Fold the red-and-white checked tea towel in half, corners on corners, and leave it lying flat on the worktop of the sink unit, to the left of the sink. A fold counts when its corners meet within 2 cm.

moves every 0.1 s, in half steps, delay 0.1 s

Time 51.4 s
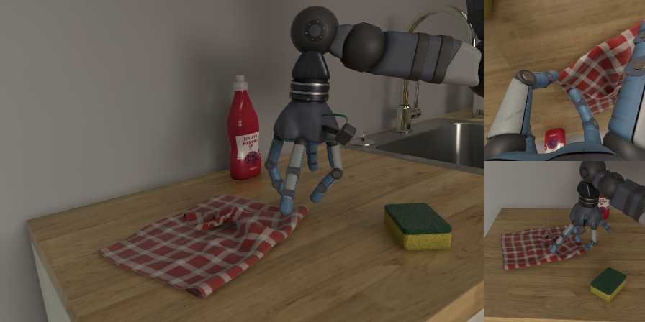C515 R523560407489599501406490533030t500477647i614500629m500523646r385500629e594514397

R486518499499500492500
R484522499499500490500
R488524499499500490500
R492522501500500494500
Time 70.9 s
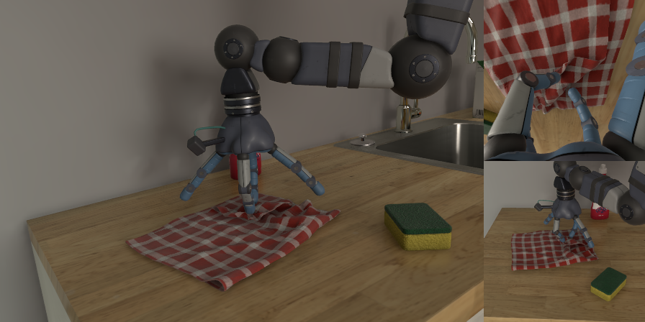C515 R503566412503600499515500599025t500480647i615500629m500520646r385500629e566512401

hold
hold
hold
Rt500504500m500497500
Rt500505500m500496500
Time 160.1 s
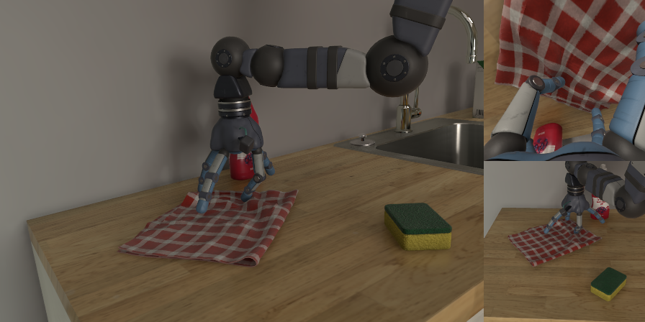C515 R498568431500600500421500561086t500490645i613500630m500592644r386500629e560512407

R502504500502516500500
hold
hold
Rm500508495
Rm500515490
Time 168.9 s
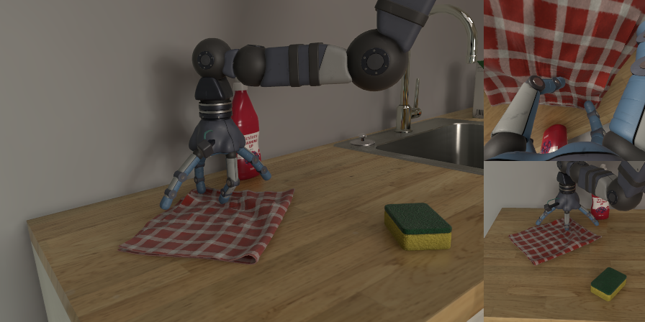C515 R488568431497600501441497580061t500491645i613500630m500568647r386500629e553509409

hold
hold
R502504500500500502500
R502504500500500504500
hold
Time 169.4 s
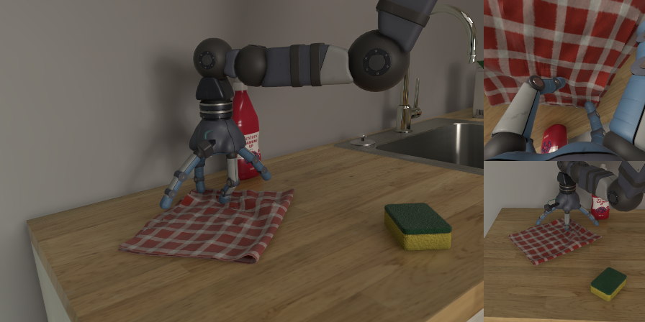C515 R488568431495600502441496580063t500491645i613500630m500571647r386500629e554510408

hold
hold
R502504500498500498500
hold
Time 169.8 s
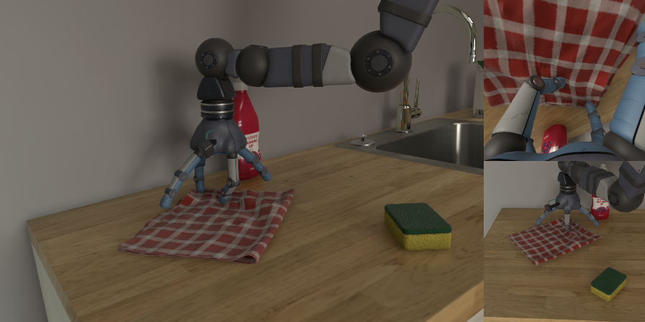C515 R488568431496600501441497580064t500491645i613500630m500571647r386500629e554510408

hold
hold
Rm500503501
hold
Rm500503501
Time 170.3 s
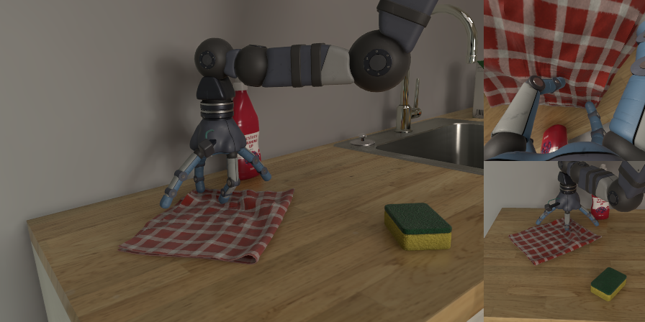C515 R488568431496600501441497580064t500491645i613500630m500572648r386500629e554510408

R502506500m500505500
R502506500500500498500m500506500
Rm500507500
Rm500507499
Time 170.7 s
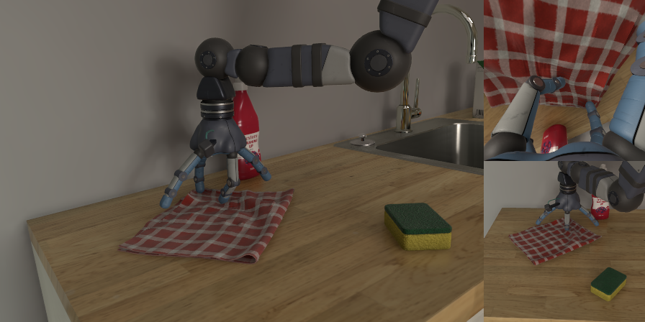C515 R488568431495600502441496580066t500491645i613500630m500574649r386500629e554510408

Rm500508499
Rm500509498
Rm500509498
Rm500509498
Rm500509498
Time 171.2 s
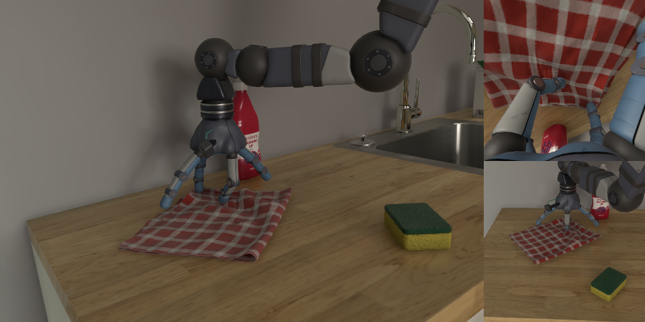C515 R488568431495600502441496580071t500492645i613500630m500579649r386500629e554510408

Rm500507498
hold
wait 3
R502504500498500500500
hold
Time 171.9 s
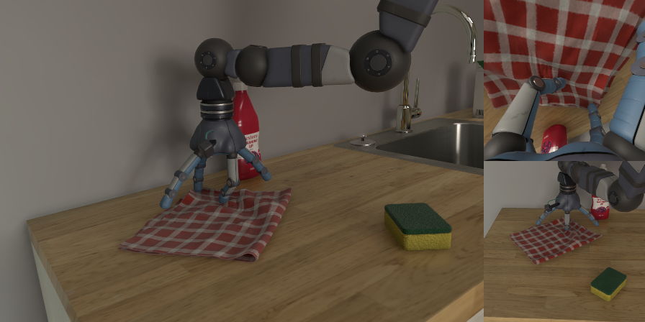C515 R488568431495600502441496580073t500492645i613500630m500581648r386500629e554510408

R502504500500498500500
hold
R502504500500500500500
hold
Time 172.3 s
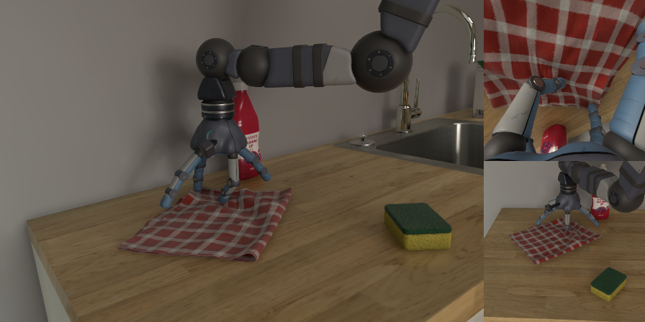C515 R488568431494600502440495580072t500492644i613500630m500581648r386500629e555510408

hold
R502504500500500500500
R502506498500500502500
hold
hold
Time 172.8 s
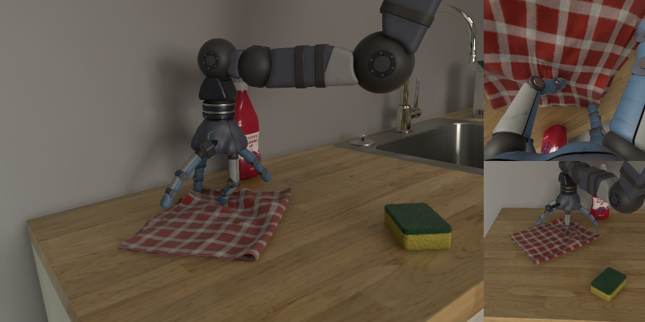C515 R488568431493600502440495580072t500493644i613500630m500581648r386500629e556510408

hold
Rm500511496
hold
hold
Rm500508496
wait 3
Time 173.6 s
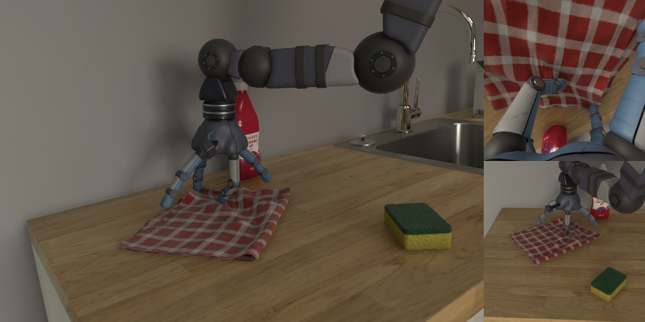C515 R488568431493600502440495580075t500494644i613500630m500585647r386500629e556510408

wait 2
Rm500499499
hold
Rm500498499
Rm500497500
Rm500496500
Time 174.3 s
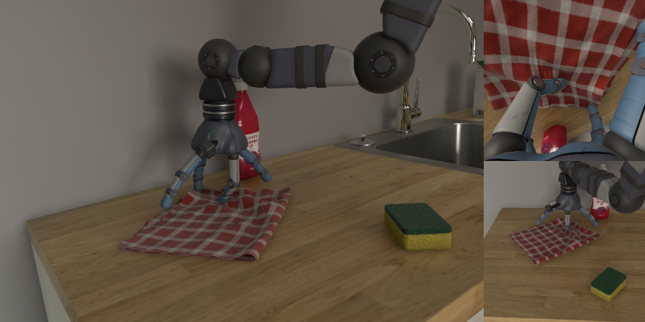C515 R488568431493600502440495580069t500493644i613500630m500578647r386500629e556510408

Rm500495500
hold
hold
R502504500
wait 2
R502500500502500506500
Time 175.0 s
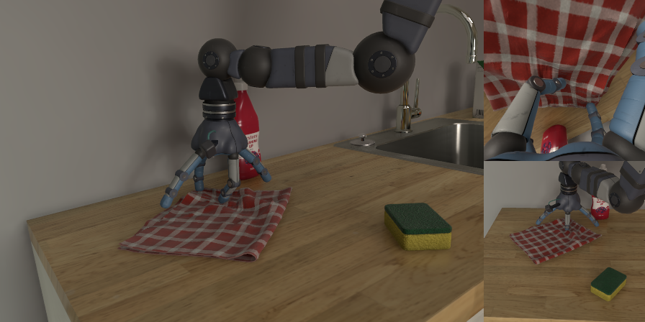C515 R488568431493600502440495580066t500493644i613500630m500575647r386500629e556510408

R504494500505500510500
R504490498505500508500
R500486500
R500486500500494500500
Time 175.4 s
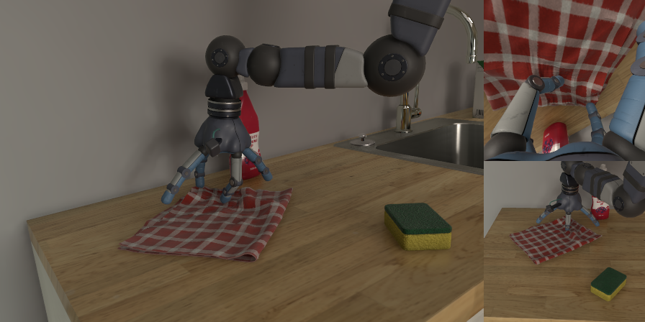C515 R488566431488599505441489580070t500488647i613500630m500574647r386500629e559512407

R504486498500486500500
R506486496502480500500
R506494498502486500500
hold
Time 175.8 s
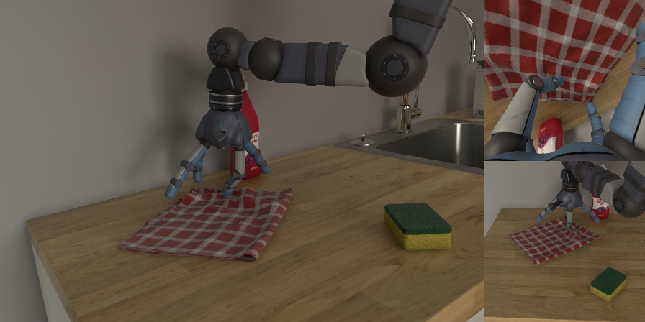C515 R489564430488599504432489573070t500488647i613500630m500574647r386500629e560512406

R500500500
R500500500m500496500
Rm500481502
Rm500481502
Rm500481501
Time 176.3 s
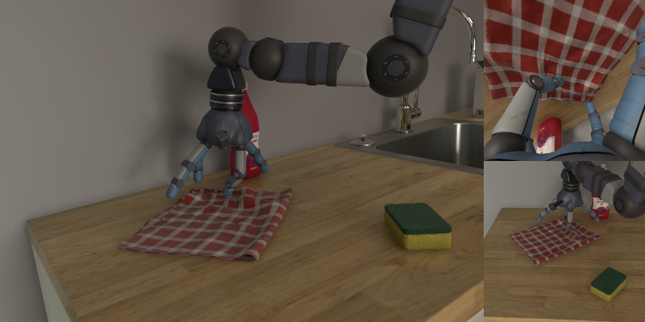C515 R489564430488599504432489573056t500488647i613500630m500560649r386500629e560512406

Rm500482499
Rm500482498
Rm500484498
Rm500487499
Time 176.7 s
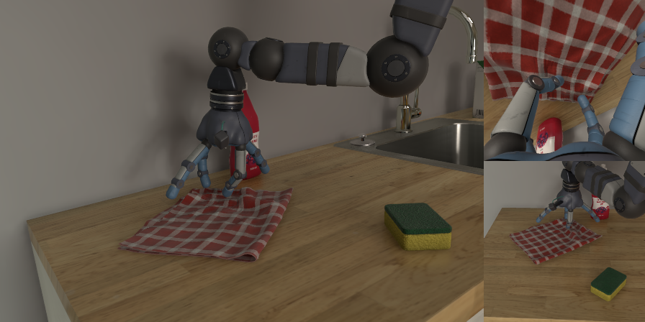C515 R490564430488599504432489573037t500488647i613500630m500541647r386500629e560512406

hold
hold
hold
hold
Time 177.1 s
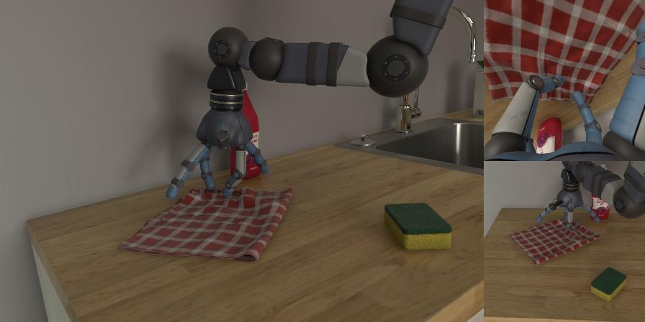C515 R489564430488599504432489573027t500488647i613500630m500531647r386500629e560512406

R496496504498510498500
R493492511496522494500
R489490515495530492500
R487490517495532490500
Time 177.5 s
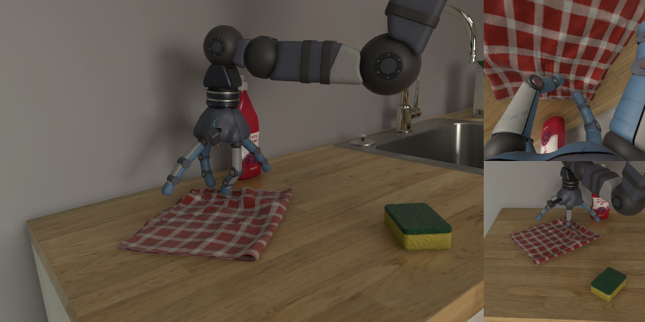C515 R488562432492600503443493582027t500488647i613500630m500531647r386500629e556510408

R483492519495528490500
R477494524495522492500
R476496526496516494500
R476496526498514494500
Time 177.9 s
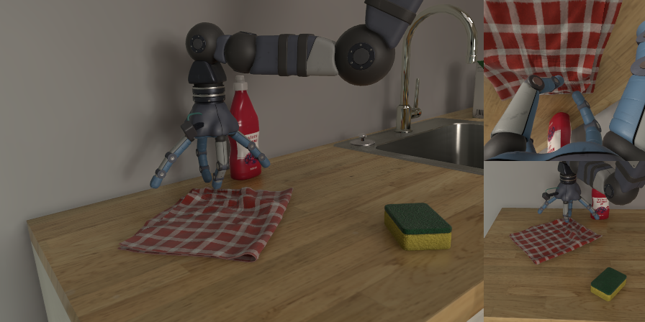C515 R484561437498600500458499591027t500488647i613500630m500531647r386500629e547506413

R476498524
R476498524
R477500524500500500500
R479500521
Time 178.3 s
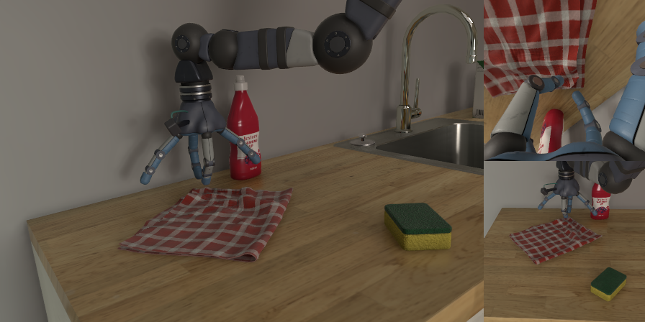C515 R478561443500600500461500592027t500488647i613500630m500531647r386500629e541501417

R487500513
hold
R500500500
hold
hold
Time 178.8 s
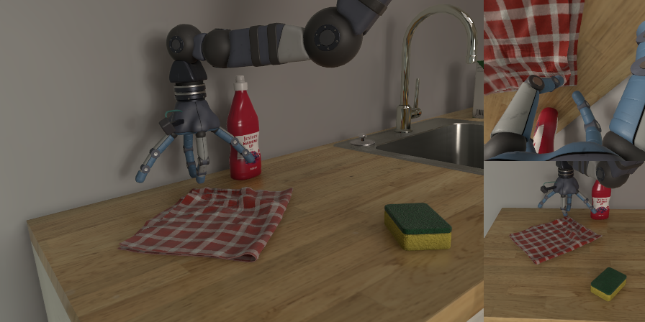C515 R477561444500600500461500592027t500488647i613500630m500531647r386500629e539500418

R500508500e500508500
R500520500e500520500
R500526500e500528500
R500518500e500520500
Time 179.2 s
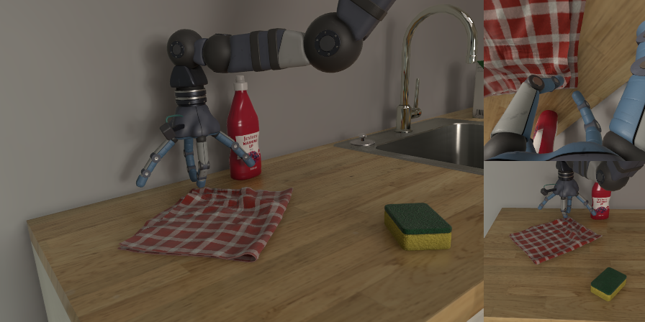C515 R477564444500600500461500592027t500488647i613500630m500531647r386500629e539503418

hold
hold
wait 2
R500504500i501500499
R500506500500502502500
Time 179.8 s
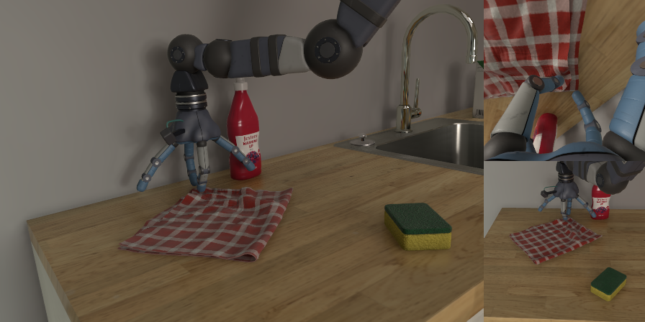C515 R477565444500600500461500592027t500488647i613500630m500531647r386500629e539504418

R502508500
R502508500500500502500
R500508502502498502500
R500506500
